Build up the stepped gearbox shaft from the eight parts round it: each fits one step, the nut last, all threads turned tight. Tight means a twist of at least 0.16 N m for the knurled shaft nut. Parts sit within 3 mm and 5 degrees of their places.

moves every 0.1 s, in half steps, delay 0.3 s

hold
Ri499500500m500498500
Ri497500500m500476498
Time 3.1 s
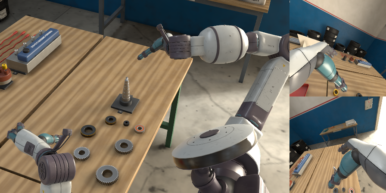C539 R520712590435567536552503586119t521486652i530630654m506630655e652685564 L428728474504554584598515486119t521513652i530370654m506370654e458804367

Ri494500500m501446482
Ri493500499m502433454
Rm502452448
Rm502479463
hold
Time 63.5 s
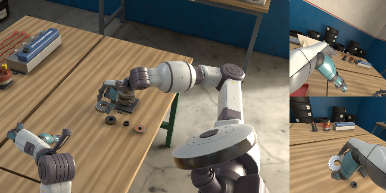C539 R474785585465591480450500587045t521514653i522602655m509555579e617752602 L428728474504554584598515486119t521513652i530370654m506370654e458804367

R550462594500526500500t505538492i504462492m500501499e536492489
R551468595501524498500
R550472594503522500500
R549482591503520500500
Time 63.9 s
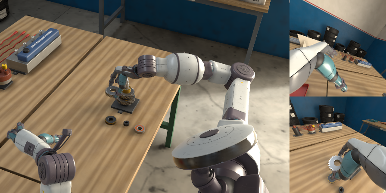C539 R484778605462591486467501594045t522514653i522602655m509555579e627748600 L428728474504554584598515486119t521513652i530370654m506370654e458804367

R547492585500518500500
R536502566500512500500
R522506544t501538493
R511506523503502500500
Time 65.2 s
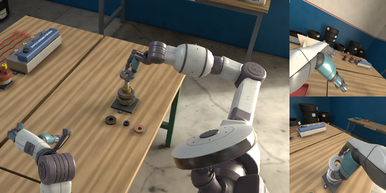C539 R498776634461592495486500599045t523514653i521602654m509556578e638745596 L428728474504554584598515486119t521513652i530370654m506370654e458804367

R501548498
R501544498
R500536500
R502524501
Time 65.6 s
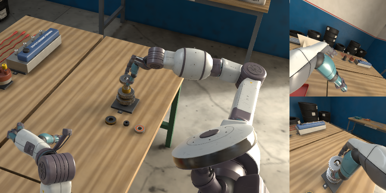C539 R498785634461592495486500599045t523514653i521602654m509556578e639744595 L428728474504554584598515486119t521513652i530370654m506370654e458804367

R501518498
hold
R501500498
Rt501538492
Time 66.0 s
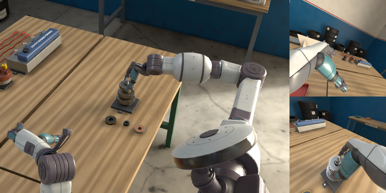C539 R498793634460592494486500599045t523514653i521602654m509556578e639744595 L428728474504554584598515486119t521513652i530370654m506370654e458804367

hold
R500502500t500529496i504471496
Rt500510500i501490500
R500500500t500499500i500501500
R501498498
R503496500
R509482502t500499500i500499500
R516464502t500497500i500502500
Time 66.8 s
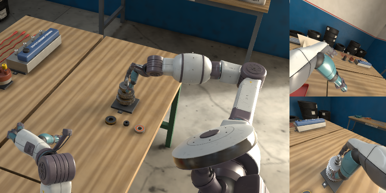C539 R498794634460592495486500599047t523512653i521603655m509556578e639744595 L428728474504554584598515486119t521513652i530370654m506370654e458804367

R524436498t500492500i500506500m500499504e519500492
R527416487500498500500t499492500i500509500m500498509
R512410464500494500500m500498509
R491420441498490499500i501503500m500499509
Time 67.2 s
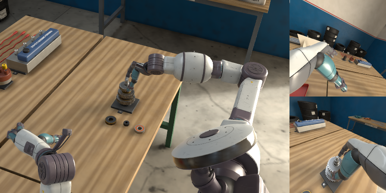C539 R500790634460592495486500599049t523511653i521605655m509556578e641743594 L428728474504554584598515486119t521513652i530370654m506370654e458804367

R465444419500486497500i501500500m500500506
R448470409500486497500
R440498403500486497500t500501500i500499500
R441522409498484499500m500500501
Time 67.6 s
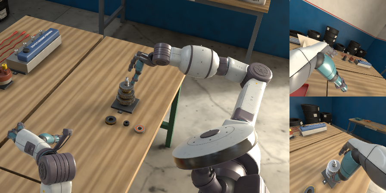C539 R502773627460591493482500598060t522503653i521613655m509554588e643743593 L428728474504554584598515486119t521513652i530370654m506370654e458804367

R452554427498484499500
R465582447500484500500
R481604471500486500500e503504500
R493610490500486500500e508504496
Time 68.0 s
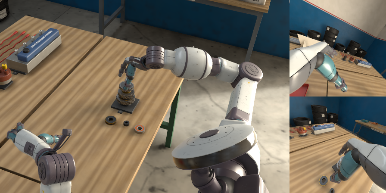C539 R491771608462592490472500596060t522503653i521612655m509554592e633746598 L428728474504554584598515486119t521513652i530370654m506370654e458804367

R498610499500486500500
R500602500500488500500
R500580503
R500554503500496500500
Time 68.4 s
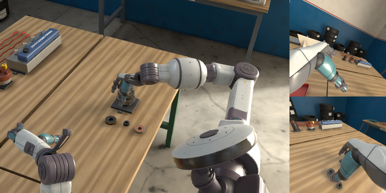C539 R486790600465592486463500593059t522504653i521612655m509554593e631747598 L428728474504554584598515486119t521513652i530370654m506370654e458804367

R502528501
R502512501
R502504501
hold
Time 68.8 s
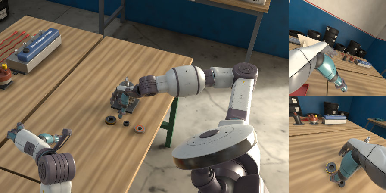C539 R486807600466593484457500590059t522504653i521612655m509554593e632747598 L428728474504554584598515486119t521513652i530370654m506370654e458804367

hold
hold
R488516496t500503500i500496500
R476534492t500507500i500493500
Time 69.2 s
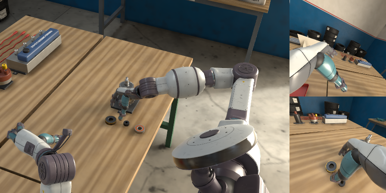C539 R487809600466593484457500590059t522504653i521612655m509554593e632747598 L428728474504554584598515486119t521513652i530370654m506370654e458804367

R470552490t500510500i500490500
R473556493t500504500i500495500
R485548496t500504500i500496500
R495534496t500499500i500499500
R500516500t500507500i501492500m500500499
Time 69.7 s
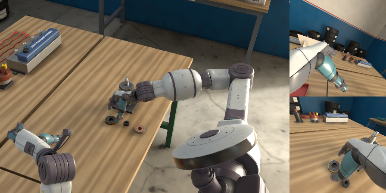C539 R483815599466593484457500590050t522510653i521605655m509554593e627749600 L428728474504554584598515486119t521513652i530370654m506370654e458804367

Rt499500500i500499500m500501500
R500504500t499503500i500498500
Ri499503500m500500501
R500504500500498500500i500498500
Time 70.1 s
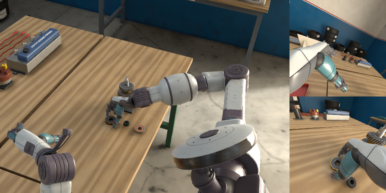C539 R481822598466593484457500590045t522512653i522601655m509554593e624751600 L428728474504554584598515486119t521513652i530370654m506370654e458804367

Rt499505500i500495500
R499502502502496501500t499505500
Ri500495500
Rt499505500i500501500
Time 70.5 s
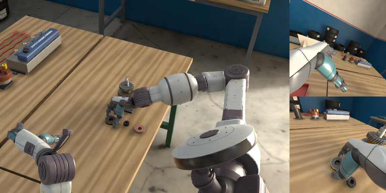C539 R481822598466593483456500590043t522514653i521600655m509554593e624751600 L428728474504554584598515486119t521513652i530370654m506370654e458804367

R502502501500500500500
Rt499505500
Rt499505500
Rt499505500
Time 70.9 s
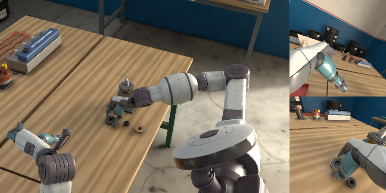C539 R481822598466592483455500589038t522517653i521595655m509554593e625751600 L428728474504554584598515486119t521513652i530370654m506370654e458804367

hold
Rt499503500i500497500
Rt500511498i501488499m500500497
Rt501521496i503478497m500499496
Rt501528493i504473494
Rm500500496
Rt501530493i504471493m500500496
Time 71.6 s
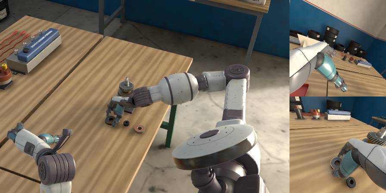C539 R481822598466592482455500589032t522522653i521595655m509554591e625751600 L428728474504554584598515486119t521513652i530370654m506370654e458804367

Rm500500496
Rm500500496
hold
Rm500500496
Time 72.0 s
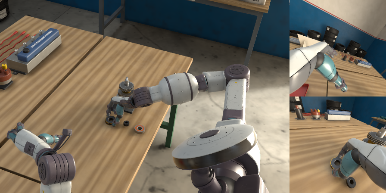C539 R481822598466592482455500589031t522523653i522593655m509554586e625751600 L428728474504554584598515486119t521513652i530370654m506370654e458804367

R500498500
R500484500m500501497
R500462500
R500432500502502501500
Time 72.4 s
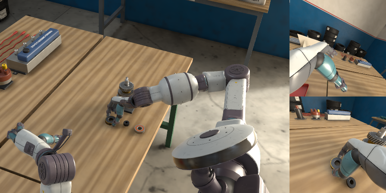C539 R481822598466592482455500589031t522523653i522593655m509554582e625751600 L428728474504554584598515486119t521513652i530370654m506370654e458804367

R501408498500506500500t503530493m500501499
R503394502500512500500
R505390506500514500500
R510390517500516500500
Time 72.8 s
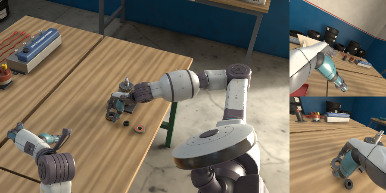C539 R481813599465592483456500590031t521523653i522593655m509555580e626750600 L428728474504554584598515486119t521513652i530370654m506370654e458804367

R516396529500518500500
R526406549500518500500e503502500
R532418564498518499500
R540434580500518500500t504530493
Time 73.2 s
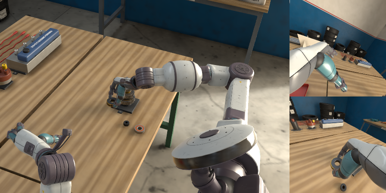C539 R482791601464592487466500594031t521523653i522593655m509556579e627748600 L428728474504554584598515486119t521513652i530370654m506370654e458804367

R544456588501518498500
R546478589501516498500
R542494584500512500500
R534504565500508500500
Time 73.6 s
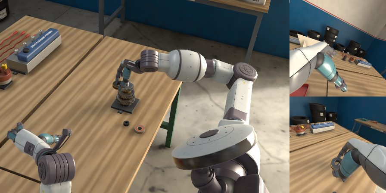C539 R489776616462592491478500598031t521523653i522593655m509556579e629748599 L428728474504554584598515486119t521513652i530370654m506370654e458804367

R522506544
R512504521502502501500
R506500509
hold
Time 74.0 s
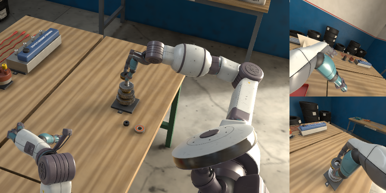C539 R497775631462592494485501599031t522523653i522593655m509556579e635745597 L428728474504554584598515486119t521513652i530370654m506370654e458804367

R500498500
R500500500
hold
hold
hold
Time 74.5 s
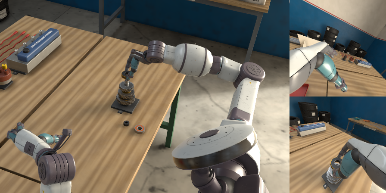C539 R498775633462592494486500599031t522523653i522593655m509556579e637745596 L428728474504554584598515486119t521513652i530370654m506370654e458804367

R500510503
R502524504
R502538504
R500542500t505530493i504472493
R500542500e503508500
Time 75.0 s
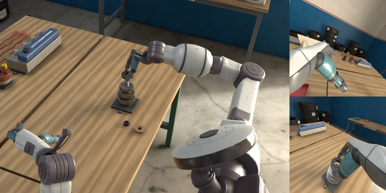C539 R498776634462592495486500599031t522523653i522593655m509556579e637745596 L428728474504554584598515486119t521513652i530370654m506370654e458804367

R500538500e503508500
R500530500e503504500
R501524498e501496498
hold
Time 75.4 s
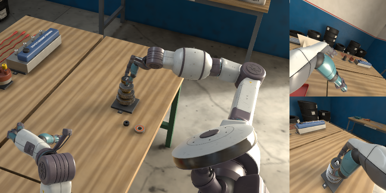C539 R498785634462592495486500599032t523523653i522593654m509556579e638745596 L428728474504554584598515486119t521513652i530370654m506370654e458804367

Rt502530493
hold
hold
R501500498t501523496i503479496
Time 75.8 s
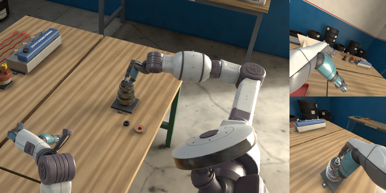C539 R498790634462592495486500599031t524523653i522593654m509556579e638745595 L428728474504554584598515486119t521513652i530370654m506370654e458805367

Rt500508499i501493499
R503498500t500499500i500501500
R504494501
R512484501t500499500
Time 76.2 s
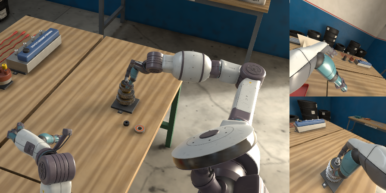C539 R498790634462592495486500599032t524523653i522593654m509556579e638745595 L428728474504554584598515486119t521513652i530370654m506370654e457804367

R523474499t500499500i500499500
R543460489t500497500i500502500
R557454473500496500500t500493500i500506500m500499504
R561470445501488498500t499492500i500508500m500499508e566482464
